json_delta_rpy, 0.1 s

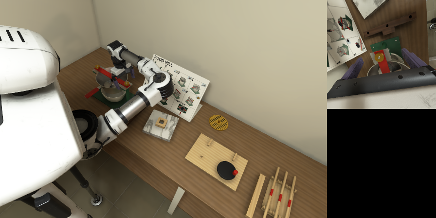R 556 384 1010, 14 -8 -99, -94 -33 -11, 110. Base. Camera 267 -420 1786, 38 52 -77, 86 -51 8

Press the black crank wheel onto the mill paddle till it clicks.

{"arm": {"position": {"x": 8.8, "y": -21.5, "z": -3.3}, "rotation": {"roll": -0.8, "pitch": -0.4, "yaw": 1.5}}}
